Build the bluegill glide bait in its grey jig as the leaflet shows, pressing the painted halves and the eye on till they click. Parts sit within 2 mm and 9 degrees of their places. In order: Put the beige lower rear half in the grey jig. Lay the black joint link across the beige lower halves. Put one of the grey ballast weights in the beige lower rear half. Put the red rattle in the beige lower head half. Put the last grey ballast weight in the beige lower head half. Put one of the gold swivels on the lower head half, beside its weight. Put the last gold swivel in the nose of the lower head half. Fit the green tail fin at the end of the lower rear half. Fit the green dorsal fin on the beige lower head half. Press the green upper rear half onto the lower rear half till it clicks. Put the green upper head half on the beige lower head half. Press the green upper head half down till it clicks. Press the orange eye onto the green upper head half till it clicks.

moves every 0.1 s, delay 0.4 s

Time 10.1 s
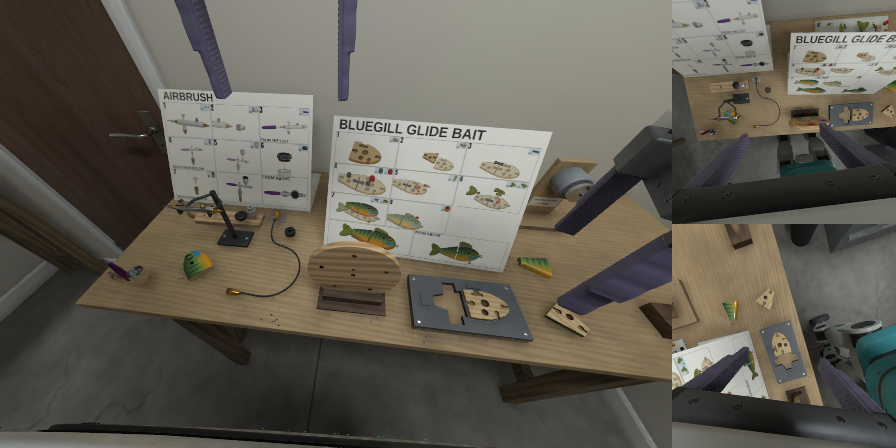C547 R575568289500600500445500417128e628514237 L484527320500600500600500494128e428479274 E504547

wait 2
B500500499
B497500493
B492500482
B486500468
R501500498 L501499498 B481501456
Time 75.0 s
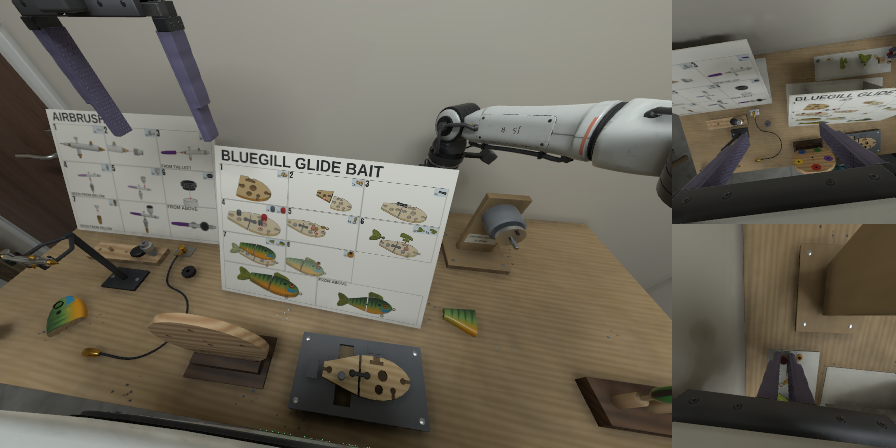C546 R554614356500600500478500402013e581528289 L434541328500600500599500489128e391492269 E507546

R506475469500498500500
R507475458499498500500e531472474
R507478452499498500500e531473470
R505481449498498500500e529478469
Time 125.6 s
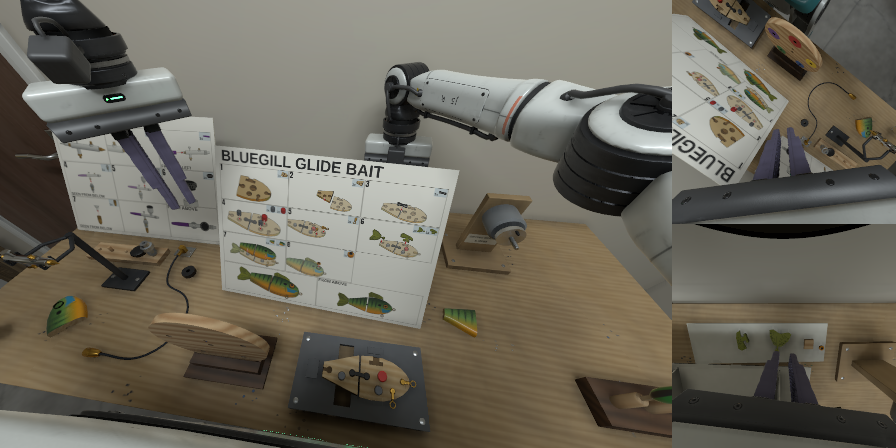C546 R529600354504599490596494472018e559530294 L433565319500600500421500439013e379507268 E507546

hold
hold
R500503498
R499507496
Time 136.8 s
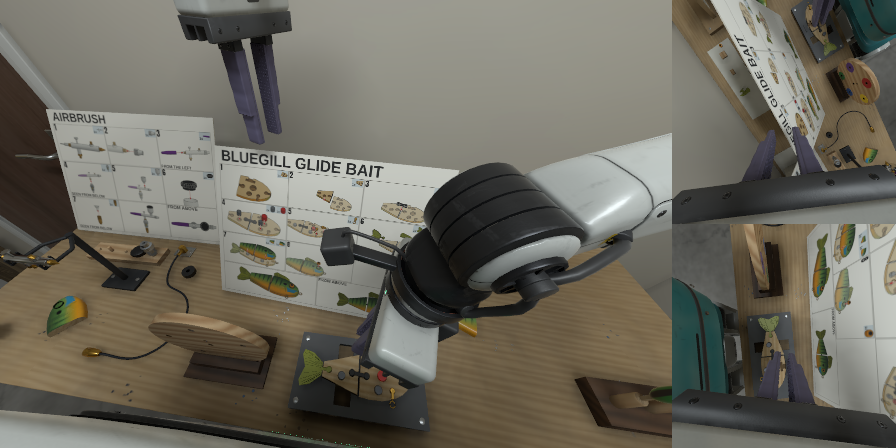C546 R509594276480598504539504592013e594515280 L470546340498600502454500411031e416490285 E507546

R539484515497520496500 L536531519502483499500e539522511
R539484515496520496500 L533536518502484499500
R538484514497520497500 L529542516502487500500
R539484514498520497500 L524546513502489500500
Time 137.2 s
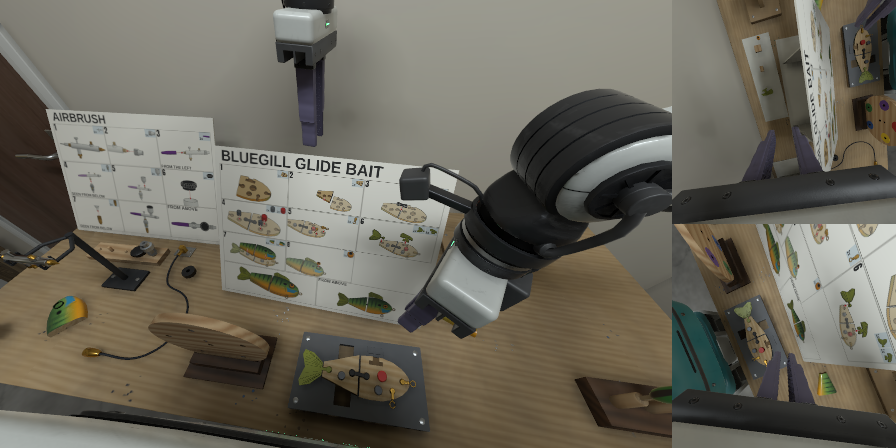C546 R526587282484599503565508576013e609514268 L488553350496600503482502402031e438494292 E507546

R539484514497520496500 L520549511502490500500
R539484514497520496500e509499483 L516552509502492500500
R539484514498520497500e507498483 L512555507501495500500e506534508
R539484514499520497500 L508554505501497499500e502531508
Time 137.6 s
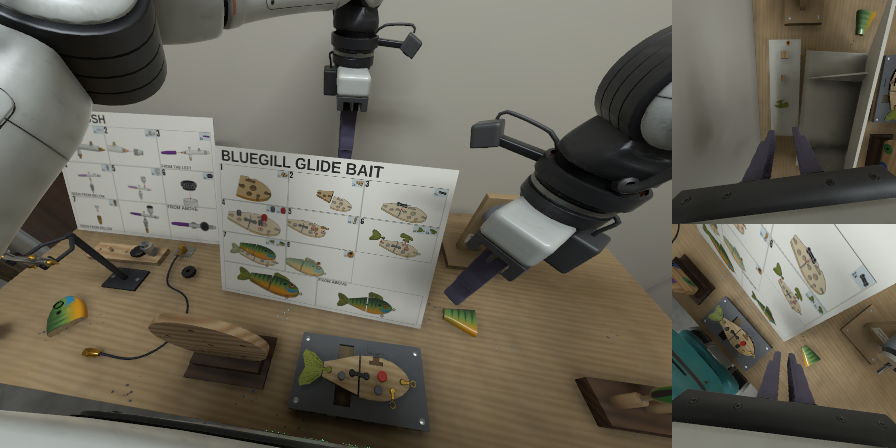C546 R543580289489599502585508552013e618515257 L502571358495600504504504400031e455507297 E507546

R539484515499520496500 L504545503501498499500e500522505
R537485514499519496500 L502534501501499500500
R531487511499516497500 L501523500
R524490508499512497500 L501515500
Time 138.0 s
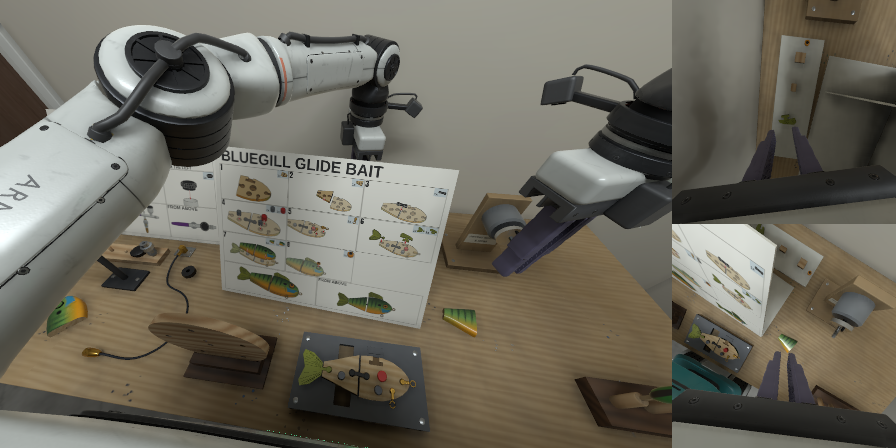C546 R561573295494600501597506523013e623516249 L508594361494600505515506401031e462522301 E507546

R516493506500508498500 L500508501
R510496504500505498500 L500504501
R506498502500503499500
R503499502
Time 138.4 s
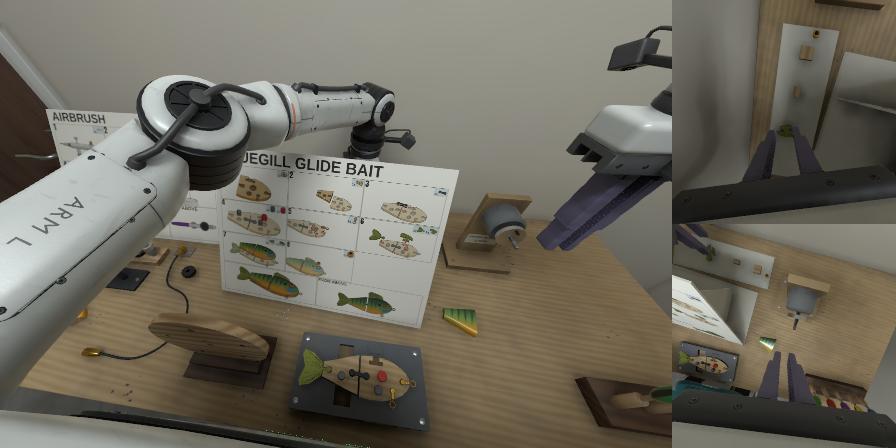C546 R576566301498600500600502496013e625516245 L509608361494600506517507402031e463530302 E507546

R501499501
hold
hold
hold
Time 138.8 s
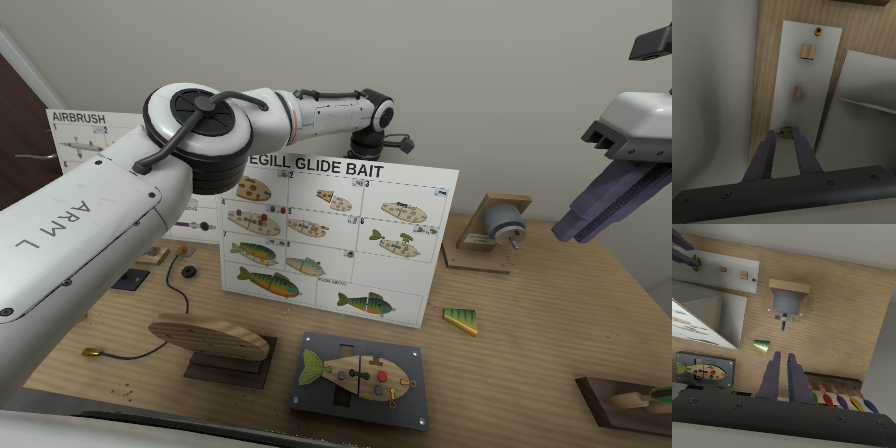C546 R580565302500600500599500489013e625516245 L509610362494600506516507402031e463531303 E507546

L498503499500499500500
L497505498
L496507498
L497507499
L498508499
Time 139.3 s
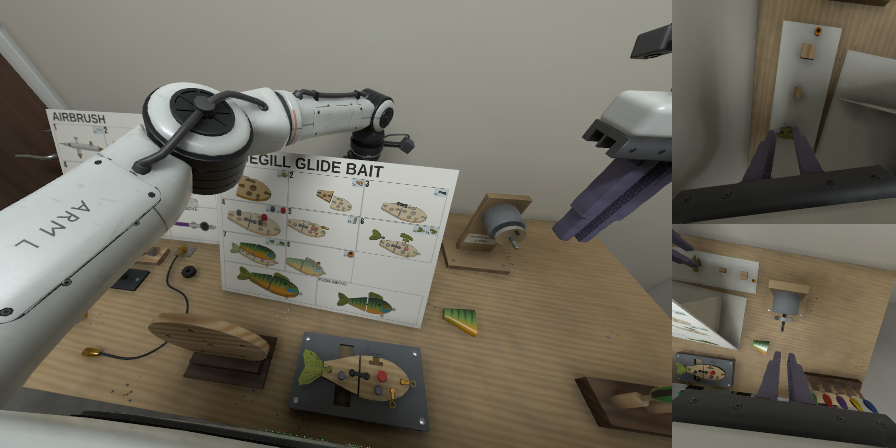C546 R580565302500600500599500489013e625516245 L509610362494600506517507402031e463531303 E507546

L499508500
L500507500
L501505500
L500503500500499500500
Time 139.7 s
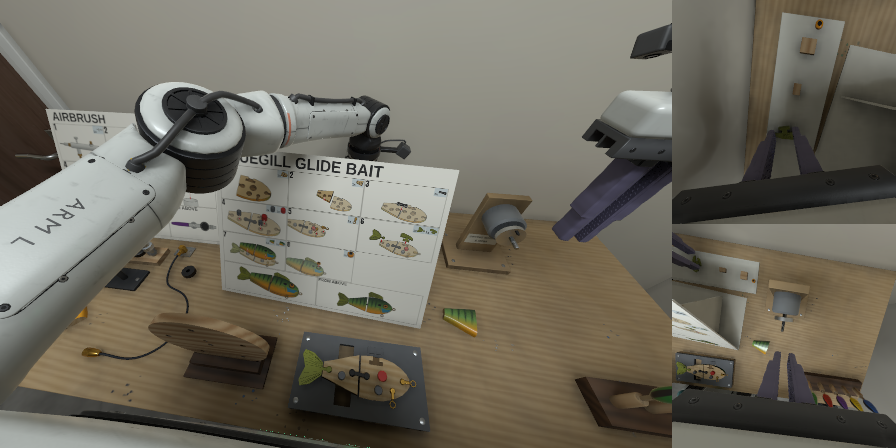C546 R580565302500600500599500489013e625516245 L508613361494600506517507402031e461531303 E507546

hold
L500501500e499504501
L500500500500500500485
L500500500
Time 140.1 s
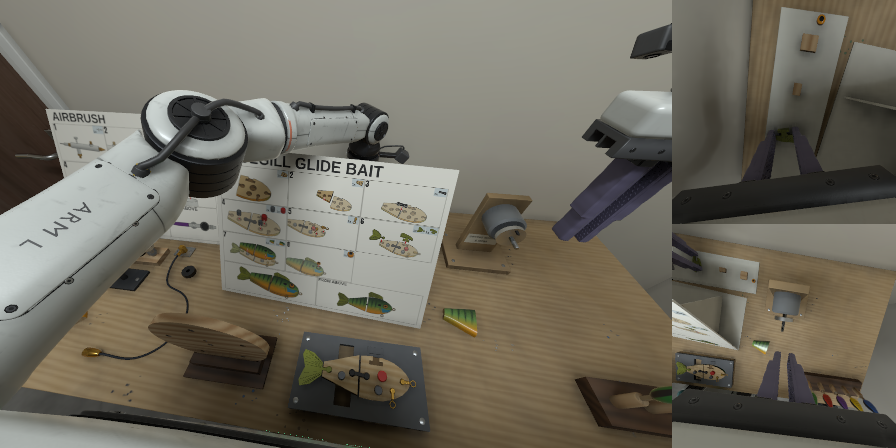C546 R580565302500600500599500489013e625516245 L508615361494600506518507402031e461533304 E507546

hold
hold
hold
hold
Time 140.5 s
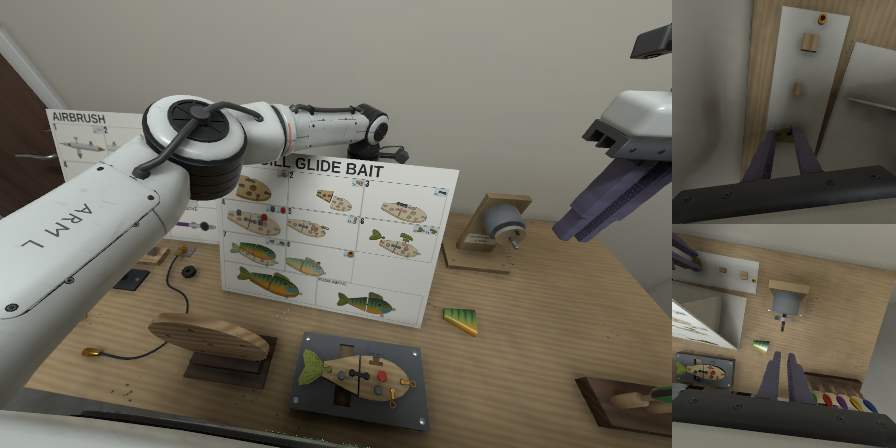C546 R580565302500600500599500489013e625516245 L507616361494600506518507402031e460534304 E507546

hold
hold
hold
hold
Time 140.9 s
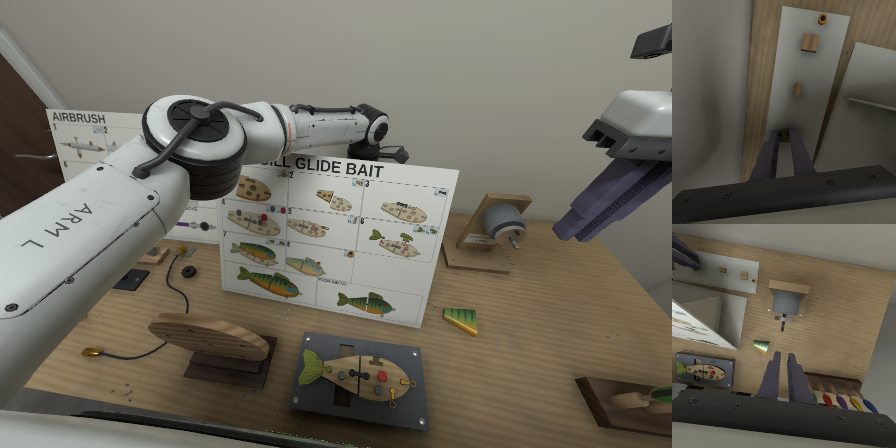C546 R580565302500600500599500489013e625516245 L508616361494600506518507402019e460534304 E507546

L500497500
L500494500
L500489500
L500484500
L500476500
L500468499500501500500
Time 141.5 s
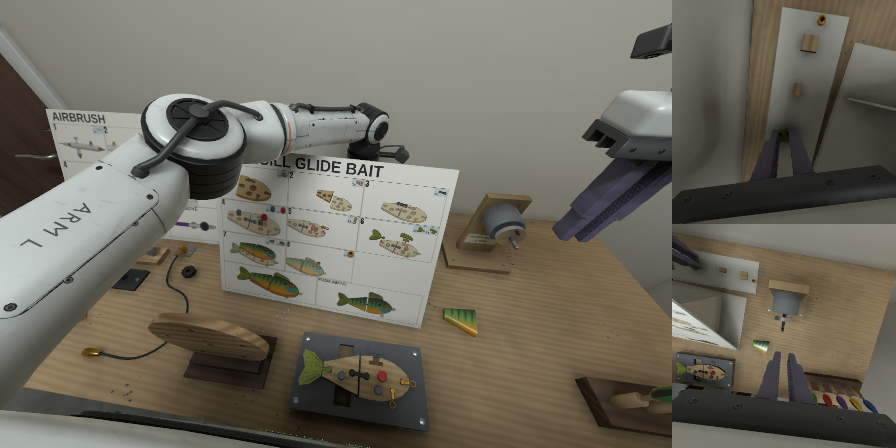C546 R580565302500600500599500489013e625516245 L508615361494600506518507402018e460534304 E507546

L500457497500503500500
L501448495500505500500e498471494
L502445491500507500500
L502446488499509501500
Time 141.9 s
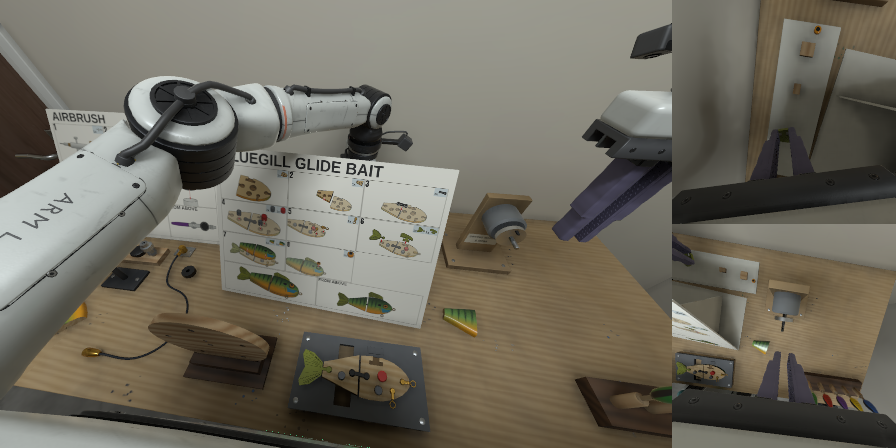C546 R580565302500600500599500489013e625516245 L508606361494600506518507402018e459530304 E507546

L502448487499511501500
L503449484500513500500
L504451481500515500500e496472488
L504454479500517501500
